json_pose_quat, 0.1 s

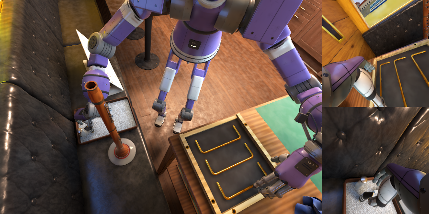R 441 -436 125, 0 1 -100, -2 -100 -1, 42, tips 14 18 125, 24 75 126, 6 75 125, -10 41 66. L 501 340 447, -1 1 -100, -88 48 1, 96, tips 15 12 123, 21 -106 124, 4 -106 125, -13 -107 122. Base. Camera 679 -9 936, -51 -7 -86, -29 95 9
{"right": {"position": [0.441, -0.436, 0.125], "rotation": [0.004, -1.000, 0.012, -0.002], "gripper": 0.042, "thumb": [0.014, 0.018, 0.125], "index": [0.024, 0.075, 0.126], "middle": [0.006, 0.075, 0.125], "ring": [-0.010, 0.041, 0.066]}, "left": {"position": [0.501, 0.340, 0.447], "rotation": [0.001, 0.510, -0.860, -0.005], "gripper": 0.096, "thumb": [0.015, 0.012, 0.123], "index": [0.021, -0.106, 0.124], "middle": [0.004, -0.106, 0.125], "ring": [-0.013, -0.107, 0.122]}, "base": [0.000, 0.000, 0.000]}

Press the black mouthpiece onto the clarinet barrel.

{"right": {"position": [0.440, -0.436, 0.126], "rotation": [0.004, -1.000, 0.013, -0.001], "thumb": [0.015, 0.018, 0.125]}}
